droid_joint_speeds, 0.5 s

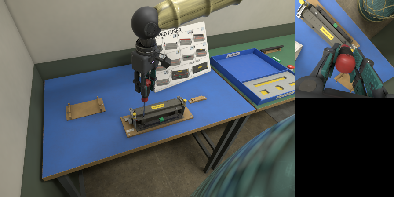R joints 122 55 55 128 -81 -73 56, 573 -222 237, 0 0 -100, -19 98 0, 31. Torso joints 703. Base. Camera 174 101 671, 55 -47 -69, -63 -78 3

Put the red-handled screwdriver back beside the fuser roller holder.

[0.03, 0.01, 0.04, 0.00, 0.04, -0.04, -0.07, 0.81, -0.001, 0.000, 0.000, 0.000]
